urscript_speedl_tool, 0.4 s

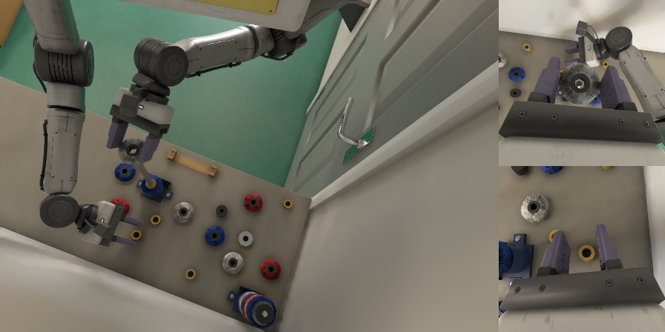R -188 786 101, 82 54 -20, -24 0 -97, 38. L -156 545 229, -33 54 -77, -92 0 39, 55. Base. Camera 841, 13 93 35, 99 -13 0

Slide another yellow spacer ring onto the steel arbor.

speedl(in_tool([-0.012, 0.000, 0.009, 0.00, 0.00, 0.00]), a=5) # right
rq_move(153) # right
speedl(in_tool([-0.005, 0.001, 0.006, 0.00, 0.00, 0.00]), a=5) # left
rq_move(111) # left
set_base([0.000, 0.000, 0.000])
